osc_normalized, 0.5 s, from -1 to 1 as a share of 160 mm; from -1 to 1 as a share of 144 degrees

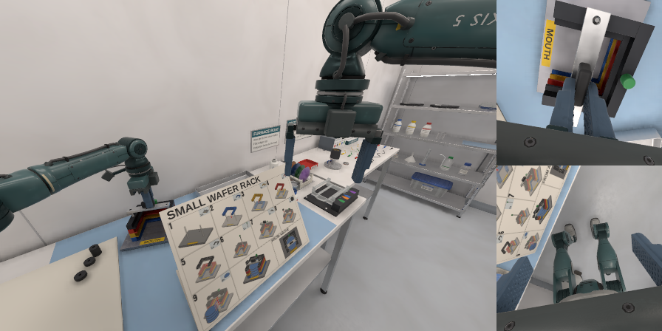R 413 -56 376, 0 0 -100, 0 -100 0, 110. L 511 465 140, 0 0 -100, 89 45 0, 11. Base. Camera 119 20 520, 88 19 -44, 21 -98 0

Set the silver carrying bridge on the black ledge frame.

[0.000, 0.000, 0.000, 0.000, 0.000, 0.000, -1.00, 0.008, 0.003, -0.067, 0.000, 0.000, 0.002, 1.00, 0.000, 0.000, 0.000]
